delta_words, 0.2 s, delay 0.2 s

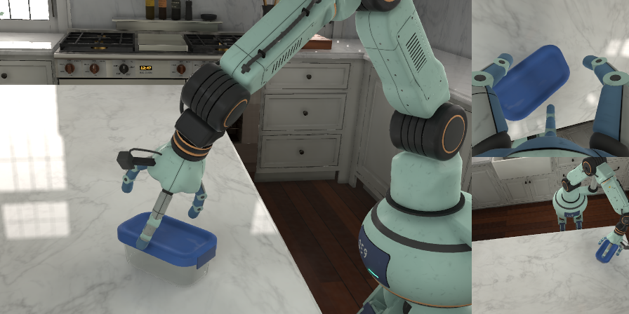R -121 398 759, -40 88 27, 10 -25 96, 126, tips 0 -72 146, 56 32 147, -66 39 146. Camera 1421, 2 36 93, 100 -4 0

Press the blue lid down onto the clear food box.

R right 1 up 2 close 12t500508500i498499499m511493500
